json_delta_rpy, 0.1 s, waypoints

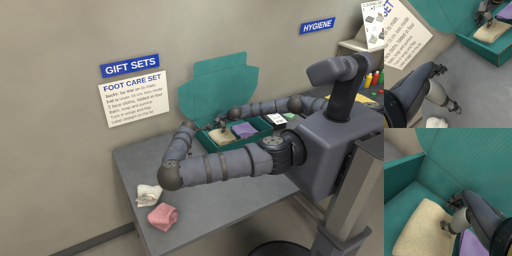R 724 27 842, 14 0 -99, 99 1 14, 39, tips 15 20 124, 21 74 125, 4 74 126, -12 74 122, -27 76 109. L 512 342 963, 0 1 -100, -99 16 0, 96, tips 15 13 123, 21 -106 124, 4 -106 125, -13 -107 121, -27 -101 104. Base. Camera -423 731 1809, 74 -33 -58, -43 -90 -3

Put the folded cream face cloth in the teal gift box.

{"right": {"position": {"x": 2.3, "y": -6.7, "z": 10.0}, "rotation": {"roll": 0.0, "pitch": -0.1, "yaw": 0.1}, "grip": 0.43, "thumb": {"thumb_x": 0.2, "thumb_y": -0.4, "thumb_z": 0.9}, "index": {"index_x": 0.0, "index_y": 1.0, "index_z": 0.0}, "middle": {"middle_x": 0.0, "middle_y": 1.0, "middle_z": -1.0}, "ring": {"ring_x": 0.0, "ring_y": 0.7, "ring_z": 0.0}, "little": {"little_x": 0.0, "little_y": 0.7, "little_z": 0.0}}, "left": {"position": {"x": 0.6, "y": 0.5, "z": 0.3}, "rotation": {"roll": 0.0, "pitch": 0.0, "yaw": -0.8}, "thumb": {"thumb_x": -0.5, "thumb_y": -0.1, "thumb_z": -0.1}, "index": {"index_x": -0.1, "index_y": 0.0, "index_z": 0.0}, "middle": {"middle_x": 0.1, "middle_y": -0.8, "middle_z": -0.6}, "ring": {"ring_x": 0.1, "ring_y": 0.3, "ring_z": -0.1}, "little": {"little_x": -0.7, "little_y": -2.7, "little_z": -1.9}}}
